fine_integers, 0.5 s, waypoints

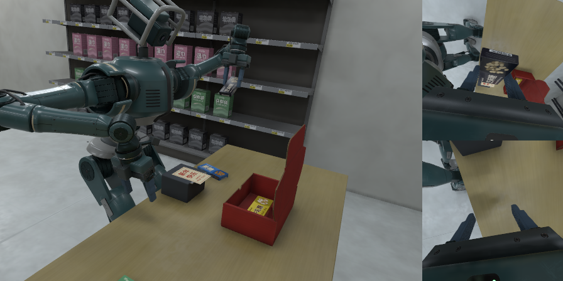R 310 -338 92, 9 21 -97, 100 -2 9, 80. L 314 228 352, 1 -21 -98, 100 2 1, 53. Base. Camera 800 -907 534, -42 84 -34, 88 47 9
30959,-33845,9160,-21607,-21357,-3298,8018,31358,22801,35214,20885,21286,-2099,5316,0,0,0

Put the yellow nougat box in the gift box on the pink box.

47265,-24491,12385,-22762,-22023,-3093,8018,31341,22790,35227,20884,21284,-2114,4433,24,-17,-1
